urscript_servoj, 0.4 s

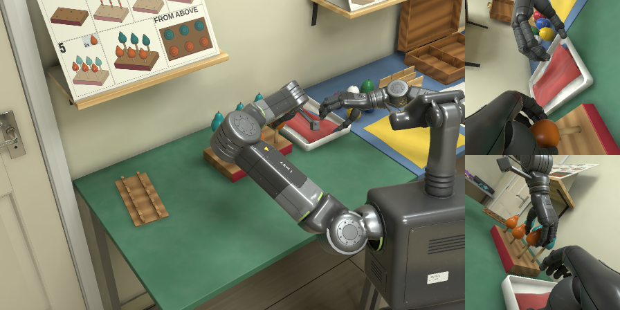R joints 111 30 -96 76 156 -33 -69, 644 32 95, 15 56 -82, 17 80 58, 62, tips 15 8 124, 21 85 125, 4 85 125, -13 86 121, -27 88 109. L joints -31 138 53 102 82 -45 6, 641 210 124, 39 38 -84, -66 75 3, 41, tips 16 -18 125, 21 -73 125, 4 -74 126, -13 -68 122, -28 -70 109. Torso joints 110. Base. Camera -673 643 1083, 77 -16 -62, -21 -98 0
servoj([1.9399, 0.5173, -1.6772, 1.3279, 2.7255, -0.5834, -1.2013]) # right
rq_move(90) # right
set_thumb([0.015, 0.008, 0.124]) # right
set_index([0.021, 0.085, 0.125]) # right
set_middle([0.004, 0.085, 0.125]) # right
set_ring([-0.013, 0.086, 0.121]) # right
set_little([-0.027, 0.088, 0.109]) # right
servoj([-0.5425, 2.4119, 0.9202, 1.7846, 1.4274, -0.7770, 0.1020]) # left
rq_move(146) # left
set_thumb([0.016, -0.018, 0.125]) # left
set_index([0.021, -0.073, 0.125]) # left
set_middle([0.004, -0.074, 0.126]) # left
set_ring([-0.013, -0.068, 0.122]) # left
set_little([-0.028, -0.070, 0.109]) # left
set_torso([0.110])
set_base([0.000, 0.000, 0.0000])

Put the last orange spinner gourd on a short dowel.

rq_move(89) # right
set_thumb([0.015, 0.007, 0.124]) # right
servoj([-0.5498, 2.4119, 0.9143, 1.7900, 1.4103, -0.7691, 0.1162]) # left
rq_move(186) # left
set_thumb([0.015, -0.029, 0.123]) # left
set_index([0.021, -0.067, 0.124]) # left
set_middle([0.005, -0.069, 0.124]) # left
set_ring([-0.013, -0.069, 0.122]) # left
set_base([0.000, 0.000, -0.0004])
